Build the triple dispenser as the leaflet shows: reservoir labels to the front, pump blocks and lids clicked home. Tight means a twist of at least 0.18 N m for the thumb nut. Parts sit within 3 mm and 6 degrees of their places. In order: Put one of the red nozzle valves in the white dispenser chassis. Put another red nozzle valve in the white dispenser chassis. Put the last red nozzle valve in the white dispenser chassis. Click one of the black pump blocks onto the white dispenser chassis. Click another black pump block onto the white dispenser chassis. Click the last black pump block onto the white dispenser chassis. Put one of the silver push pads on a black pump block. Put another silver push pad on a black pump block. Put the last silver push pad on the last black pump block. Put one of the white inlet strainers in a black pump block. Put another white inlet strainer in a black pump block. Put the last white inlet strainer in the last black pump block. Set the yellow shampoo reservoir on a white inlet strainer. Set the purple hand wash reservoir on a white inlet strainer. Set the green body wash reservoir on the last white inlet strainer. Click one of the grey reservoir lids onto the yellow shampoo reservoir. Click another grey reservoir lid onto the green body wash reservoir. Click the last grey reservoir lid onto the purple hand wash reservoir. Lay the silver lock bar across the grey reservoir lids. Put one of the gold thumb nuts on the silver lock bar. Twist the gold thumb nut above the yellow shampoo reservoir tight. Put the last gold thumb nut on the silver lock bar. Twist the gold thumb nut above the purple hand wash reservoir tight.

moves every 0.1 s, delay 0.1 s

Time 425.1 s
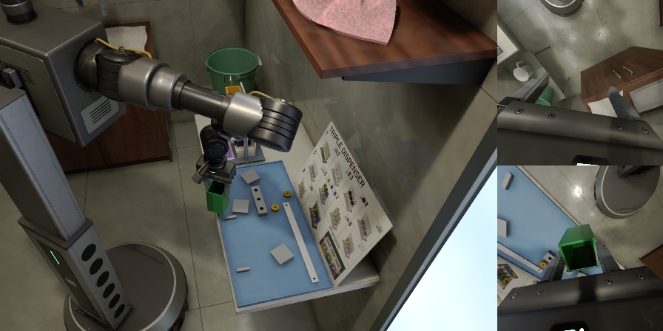C545 R476738459500600500404500529055e514635417 L353671626500600500412500547110e299586598

R483489555500466500500e513508591
R485489556500467500500e505499590
R485489556500467500500e498493584
R486489556500466500500e491489576
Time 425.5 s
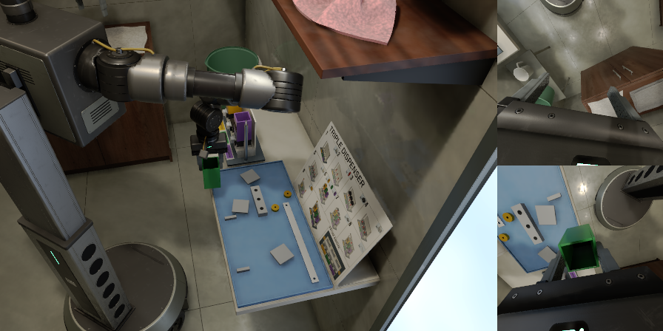C545 R470733482500600500402500480055e521640453 L353671626500600500412500547110e299586598

R487489555500467500500e489486565
R489489555500467500500e486487555
R491489555501467500500e485487546
R494489556501467500500
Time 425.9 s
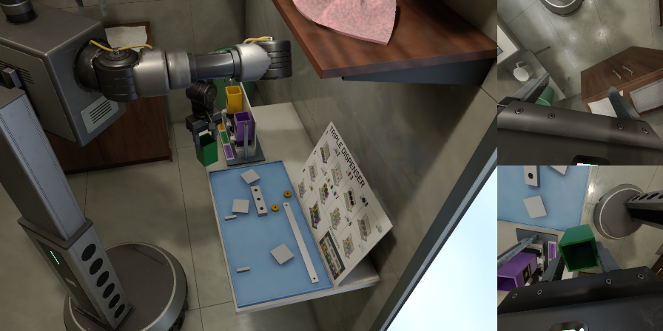C545 R466729502500600500419500441055e517635481 L352671626500600500412500547110e299586598

R497489556501467500500
R501489557500466500500
R506489557500466500500
R514490556501466500500e487486522
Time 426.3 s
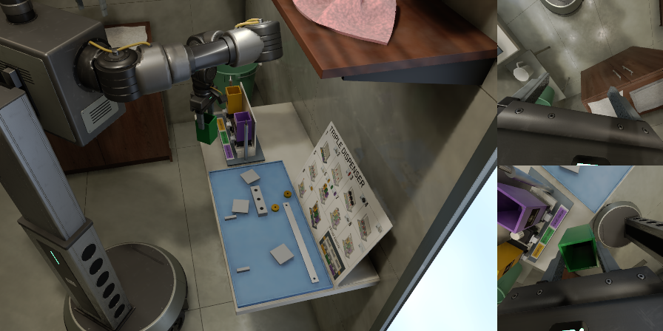C545 R465724528500600499461499408055e511630496 L352671626500600500412500547110e299586598

R522491553501467500500
R531493547501471499500
R536495541501476499500
R540499533501482500500
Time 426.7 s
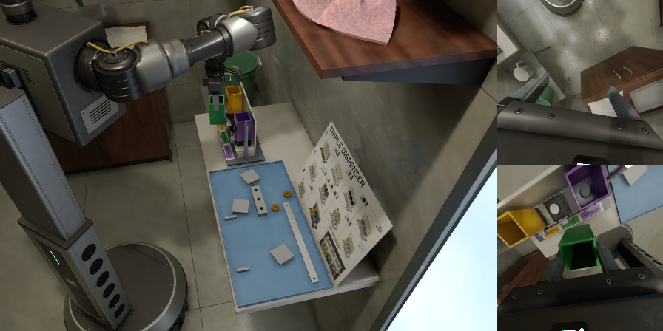C545 R475721550500600500505500400055e506625504 L352671626500600500412500547110e299586598

R541501525501488500500
R534506515501493499500
R525509508501496499500
R513511503500498499500
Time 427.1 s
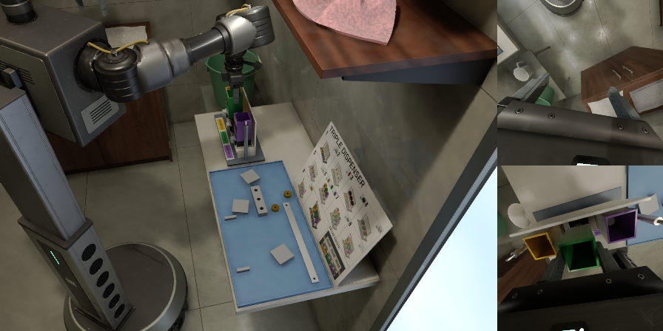C545 R490723559500600500521500402055e504625506 L353671626500600500412500547110e299586598

R504510500500499500500
R500507499
hold
hold
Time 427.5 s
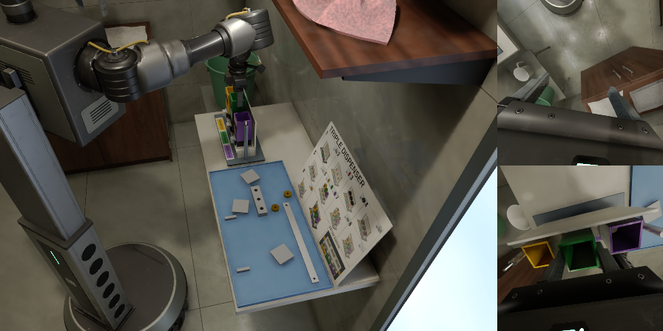C545 R492726559500600500522500402055e504627507 L352671626500600500412500547110e299586598

hold
R499504500
R499508500
R499511500
